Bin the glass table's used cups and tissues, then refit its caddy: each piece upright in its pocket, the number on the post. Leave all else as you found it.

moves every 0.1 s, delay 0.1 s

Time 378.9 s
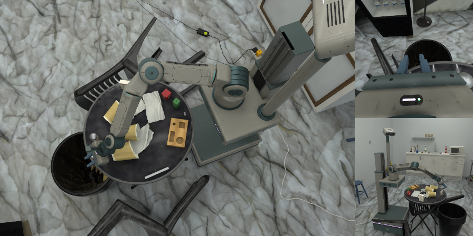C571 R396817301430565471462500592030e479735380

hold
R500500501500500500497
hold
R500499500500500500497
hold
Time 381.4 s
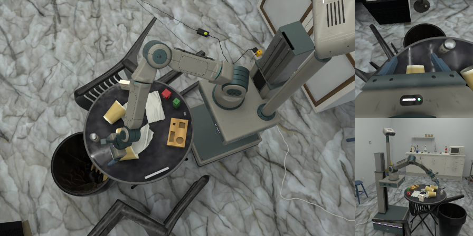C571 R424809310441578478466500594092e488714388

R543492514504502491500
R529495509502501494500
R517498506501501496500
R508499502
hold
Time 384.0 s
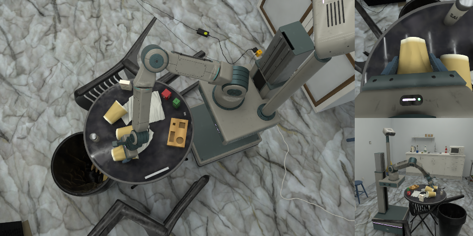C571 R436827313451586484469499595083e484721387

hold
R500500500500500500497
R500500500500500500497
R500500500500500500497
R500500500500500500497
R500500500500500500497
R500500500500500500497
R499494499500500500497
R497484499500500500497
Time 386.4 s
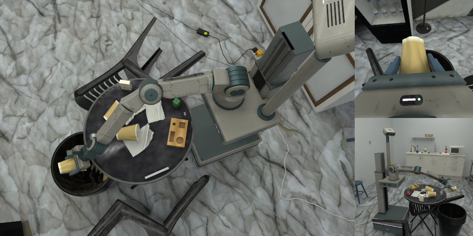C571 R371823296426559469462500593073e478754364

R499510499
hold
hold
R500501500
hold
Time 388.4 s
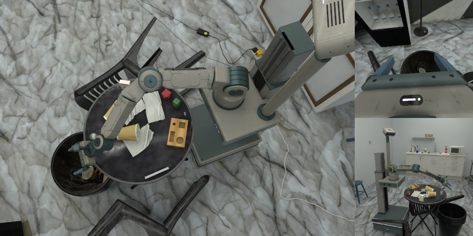C571 R382813302423557473467500594110e478743375

R548489526500506497500
R549491526501506497500
R549492527501505497500
R550492526501505497500e512476526
R550492526501506498500
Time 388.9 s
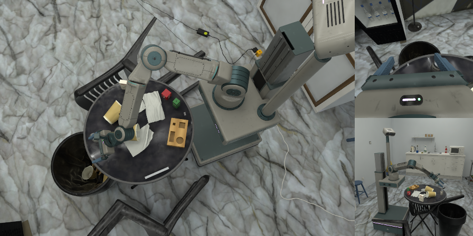C571 R406807315423561481476501597110e482727392

R550493527501506498500
R549493527501506497500
R549492527501506497500
R549492526501506497500e516478517
R550493526501506497500e516480516
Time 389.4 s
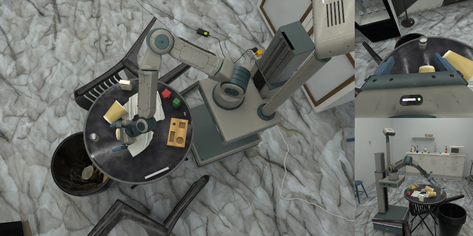C571 R431803328423563489486501599110e489715403

R548496526501506497500
R541505522501505497500
R531513517501504498500
R519516511500503498500
R510511505500502499500
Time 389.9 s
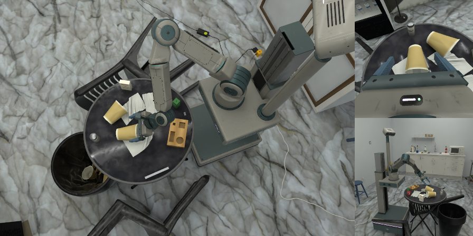C571 R451804339425566496495500600110e495709408

R504505502
hold
hold
R497507500
R493516500500499500500
R488528500500498500500
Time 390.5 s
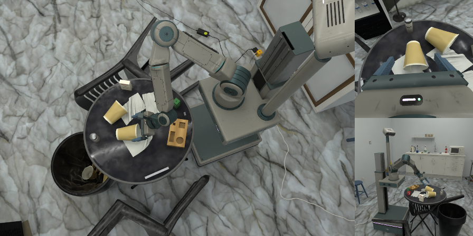C571 R452807340426567497496500600110e493711408

R485534499501497500500e484532501
R485536499
R487532500500499500500
R490524500
R493517499
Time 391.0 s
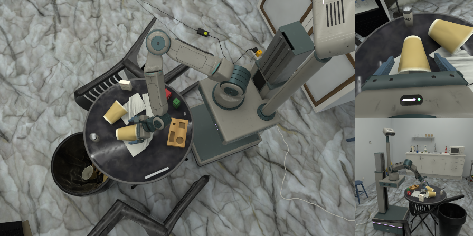C571 R445823339426567495493499600110e486726408

R496509499
hold
hold
R500500501500500500497
hold
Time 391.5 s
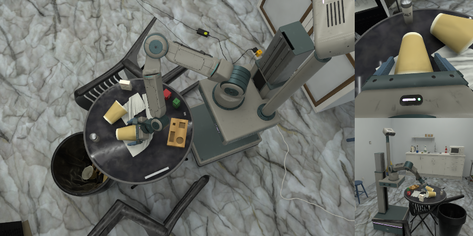C571 R443827339426567495492500600110e485730407

R500500500500500500497
R500500500500500500497
R500500500500500500497
R500500500500500500497
R500500500500500500497
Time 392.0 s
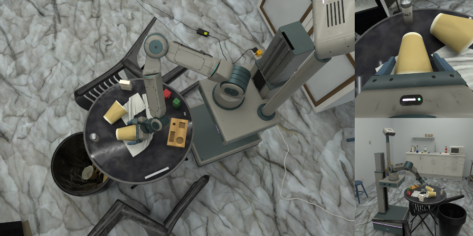C571 R443827339426567495492500600101e485730407

R500500500500500500497
R500500500500500500497
R500500500500500500497
R500500500500500500497
R500500500500500500497
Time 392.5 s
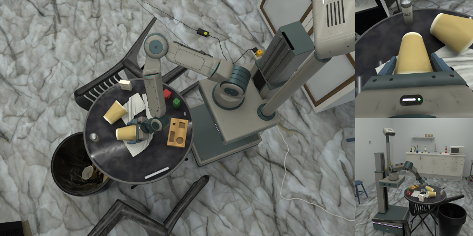C571 R443827339426567495492500600094e485730407

R500500500500500500497
R500500500500500500497
R500500500500500500497
R500500500500500500497
R500499500500500500497
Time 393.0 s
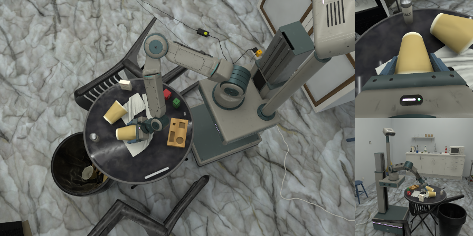C571 R443828339426567495492500600086e485730407

R500499500500500500497
hold
R500500500500500500497
R500500500500500500497
R500500500500500500497
R500500500500500500497
R500500500500500500497
R500500500500500500497
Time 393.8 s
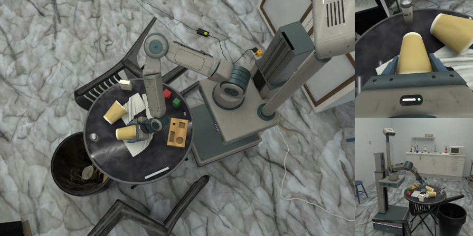C571 R443827339426567495492500600081e485730407

R500500500500500500497
R500500500500500500497
R500500500500500500497
R500500500500500500497
R500500500500500500497
R500500500500500500497
R500500500500500500497
R500495499500500500497
R499485498500499500497
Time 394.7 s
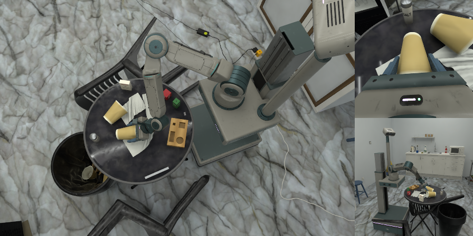C571 R443827339426567495492500600077e485730407

R492479489500498500497
R482480474500497501497
R473487459499496502497
R469493453499495502497
R468496453499495502497
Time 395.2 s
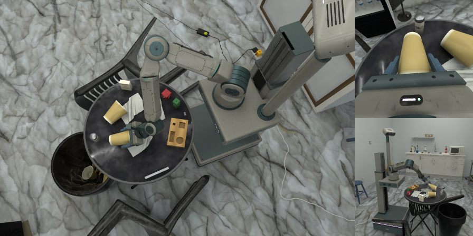C571 R435819328425566491488500599075e485725402

R467498454499495502497
R464498456499495502497
R459498461499494503497e492517474
R454497468499494503497e493518479
R450498476499494503497
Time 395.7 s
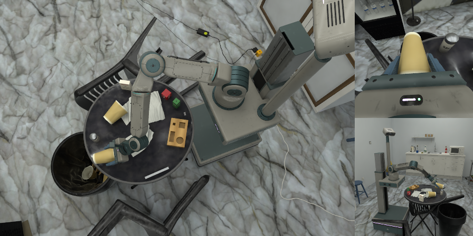C571 R417818306424562483479500598073e480731386

R446498484499494503497
R445498491499494503497
R444499496499495503500
R444502498499495502497
R447512496499494502500
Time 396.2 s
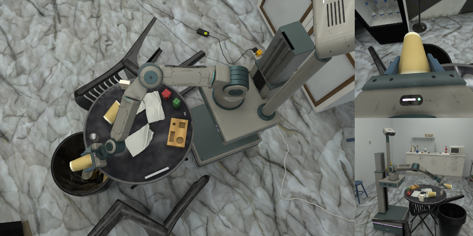C571 R389817299423559475470500595072e478739378

R452522494499494503497
R463528493500495503500
R476526493500496502497
R488517495500498502538
R495509499
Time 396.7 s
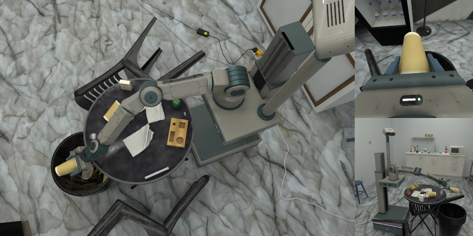C571 R371827295424556468461500592072e478756364

hold
hold
hold
hold
hold
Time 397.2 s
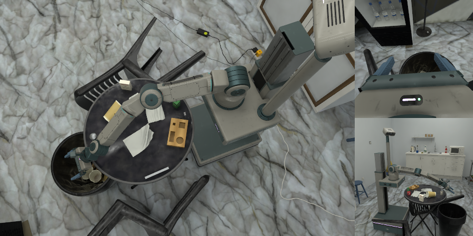C571 R370829295423555468461500592110e478760363

hold
hold
R504491503500499499500
R508480506500498499500
R514466515500497499500
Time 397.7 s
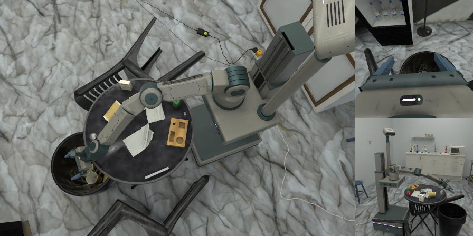C571 R371827296424556468461500592110e478758363

R519462522501495499500
R525467533501493499500
R530480540501493498500
R534491545501493498500
R535494546501493498500
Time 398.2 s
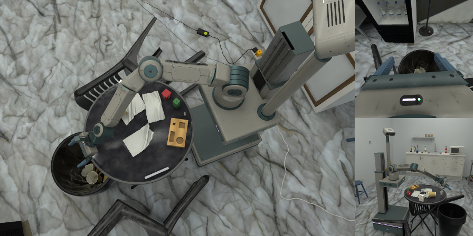C571 R383813311428558462453499588110e478739385

R535496546501493498500
R534496546501493498500
R535497546501493498500
R535497546501493499500
R535497546501493499500
